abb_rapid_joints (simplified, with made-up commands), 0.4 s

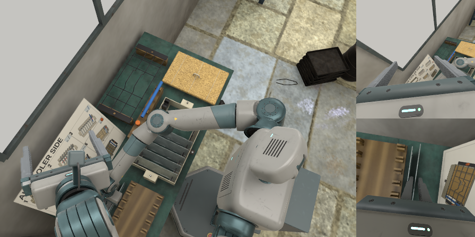R joints 70 -15 -107 55 -94 49 -15, 570 289 31, 2 35 -94, 100 -5 0, 17. L joints -10 139 49 94 -42 56 -10, 576 200 847, 66 -44 -61, -69 -68 -24, 128. Torso joints 922. Base. Camera 308 267 1460, 8 -36 -93, -92 -39 7
T_ROB_R: MoveAbsJ [70.0,-15.0,-107.3,55.1,-94.4,49.3,-15.2], v10, fine, tool0;
T_ROB_R: g_MoveTo 17.3;
T_ROB_L: MoveAbsJ [-10.3,139.4,49.3,94.3,-42.4,56.3,-10.1], v10, fine, tool0;
T_ROB_L: g_MoveTo 128.0;
Set_torso [922.1];
Set_base [0.0,0.0,0.0];

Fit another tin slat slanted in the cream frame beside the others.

T_ROB_R: MoveAbsJ [70.3,-15.0,-107.2,55.3,-94.2,49.6,-15.1], v10, fine, tool0;
T_ROB_R: g_MoveTo 0.3;
